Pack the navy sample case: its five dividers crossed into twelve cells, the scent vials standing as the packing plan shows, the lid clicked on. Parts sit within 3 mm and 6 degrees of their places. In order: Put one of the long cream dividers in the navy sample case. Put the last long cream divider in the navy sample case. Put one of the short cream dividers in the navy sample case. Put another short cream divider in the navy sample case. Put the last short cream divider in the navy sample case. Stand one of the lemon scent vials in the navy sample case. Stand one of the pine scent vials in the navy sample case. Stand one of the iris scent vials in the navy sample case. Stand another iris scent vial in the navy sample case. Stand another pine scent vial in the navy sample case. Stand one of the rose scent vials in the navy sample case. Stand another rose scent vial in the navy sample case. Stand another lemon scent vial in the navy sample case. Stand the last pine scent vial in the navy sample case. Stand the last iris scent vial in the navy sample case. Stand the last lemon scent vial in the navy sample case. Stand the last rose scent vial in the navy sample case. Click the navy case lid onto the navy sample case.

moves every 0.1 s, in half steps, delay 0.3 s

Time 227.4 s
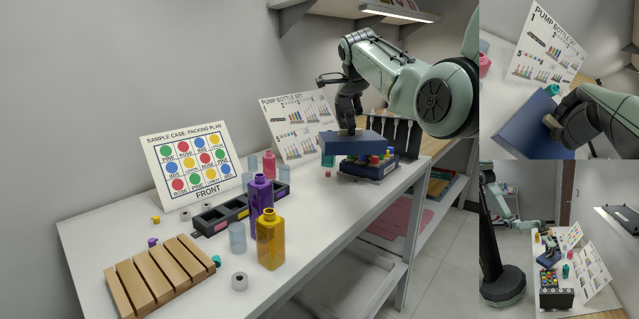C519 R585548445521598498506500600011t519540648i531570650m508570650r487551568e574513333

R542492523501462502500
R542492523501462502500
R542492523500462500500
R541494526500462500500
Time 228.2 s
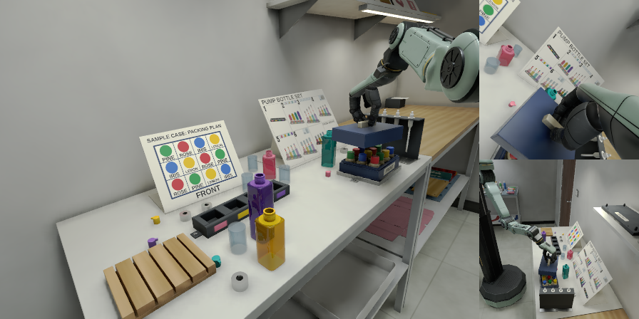C519 R604546458517598510447500585011t519540648i531570650m508570650r487551568e590502346

R513536508500488500500
R504540501
R499526498
hold
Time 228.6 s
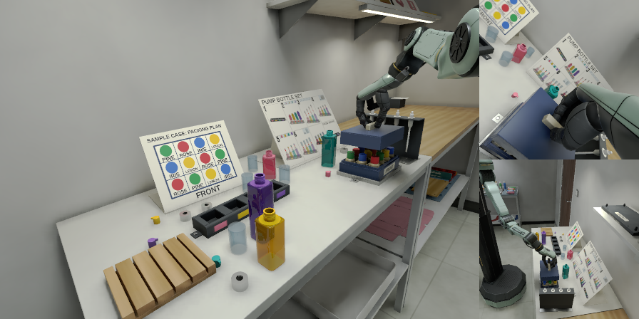C519 R609551461516598512436501577011t519540648i531570650m508570650r487551568e596495352

hold
hold
hold
R497504499503496501500
R496510495504494501500
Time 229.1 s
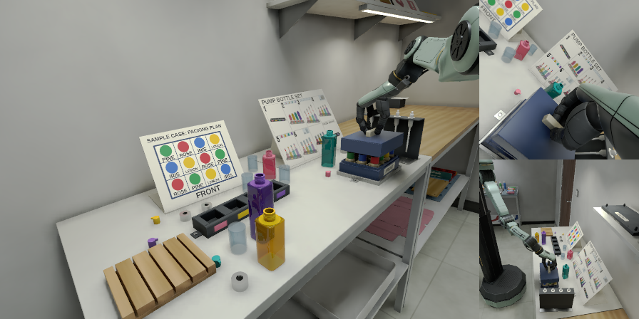C519 R609555461516598512436500577011t519540648i531570650m508570650r487551568e596495352

R498518490506496500500
R500522487508498499500
R500522487508500499500
R500520489509500501500
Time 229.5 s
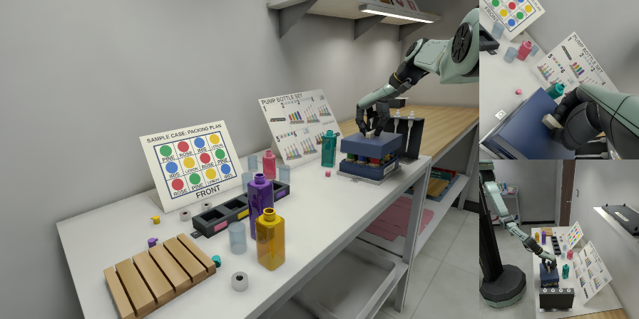C519 R609558459515597517433498575011t519540648i531570650m508570650r487551568e596497350

R500520494
R501518497
R500512500
R499508503
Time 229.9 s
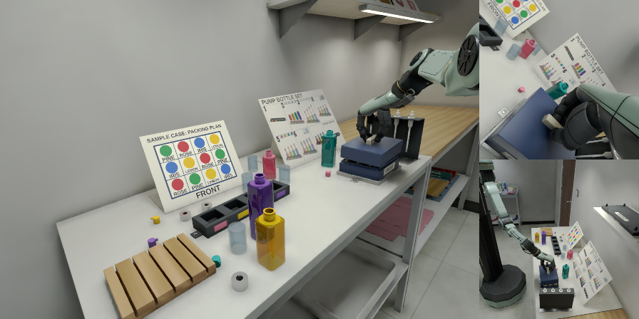C519 R609562458515597521433494574011t519540648i531570650m508570650r487551568e595501346

R500504506
R500498511
R500498513
R500500513497500499500
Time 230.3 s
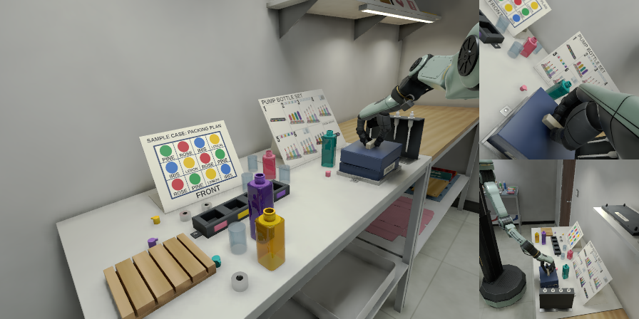C519 R609564459515597521433494574011t519540648i531570650m508570650r487551568e596500347

R502502510494500500500
R499504509492500501500
R498502507493500498500
R499504503493500498500
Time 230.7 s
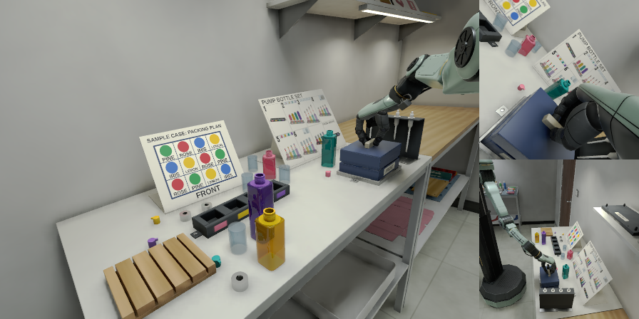C519 R609565461515597519433496574011t520540648i531570650m508570650r487551568e597496351

R499504498
R499506496498500501500
hold
hold
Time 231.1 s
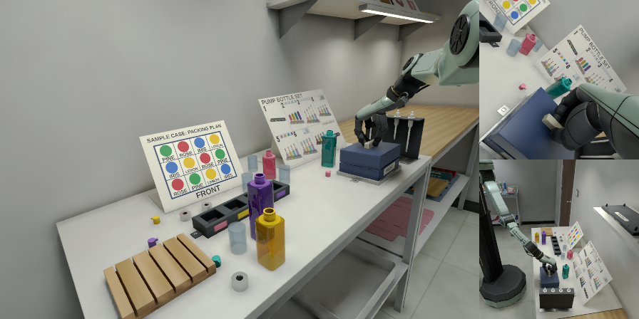C519 R609566461515598514433500575011t520540648i531570650m508570650r487551568e597493354

R497508499
R497514499
R497518499
R499524498
R500530500
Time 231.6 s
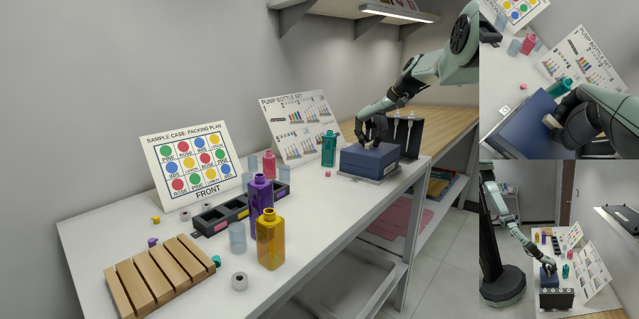C519 R609566461515598514434500575011t520540649i531570650m508570649r487551568e597493354

R499532498
R499532498
hold
R499522498
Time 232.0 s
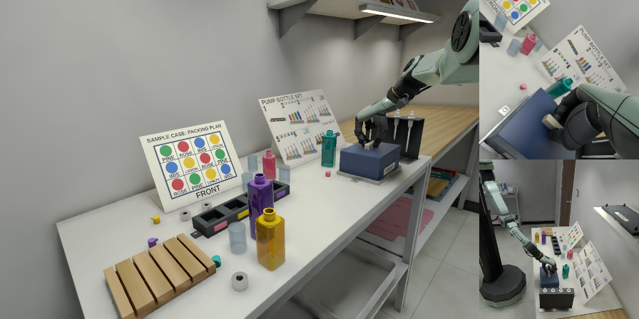C519 R609566461515598514434499575011t519539649i531569649m508569649r487551568e598492355

R499512498
R499504498
R499494498
hold
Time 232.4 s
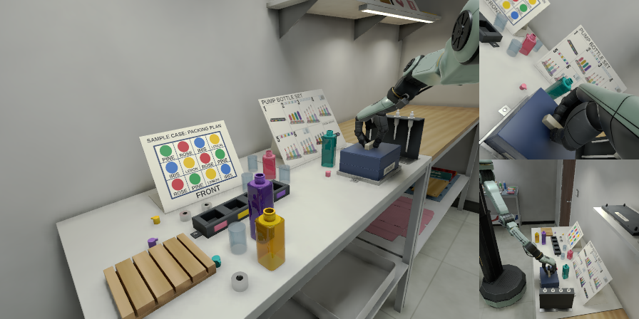C519 R609566461515598514434499575011t519539649i531569649m508569649r487551568e597492354

R498494501
hold
hold
Rt501510497i499495498m500495498
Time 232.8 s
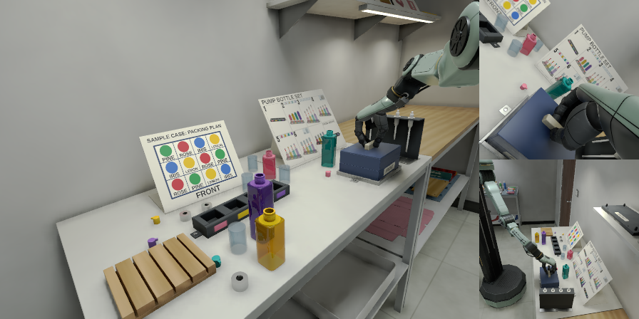C519 R609566461515598513434500575011t519540649i531570650m508570649r487551568e597493354

Rt499500500i499500500m500499500
Rt500499500i500501500m500501500
hold
Rt500500499i500501500m500501500
Ri500502500m500502500
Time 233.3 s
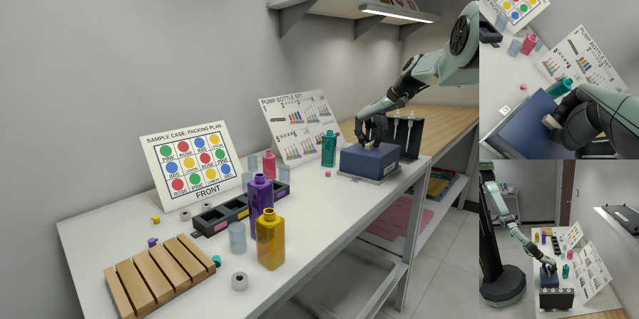C519 R609565461515598513433500575014t519537649i530571650m508570650r487551568e597493354

Rt500496500i500505500m500505500r500500501
R499502498t500492500i500509500m500509500r500498505
Rt500490500i500511500m500511500r500499506
Rt500494500m500509500r500499507
Rr500499506
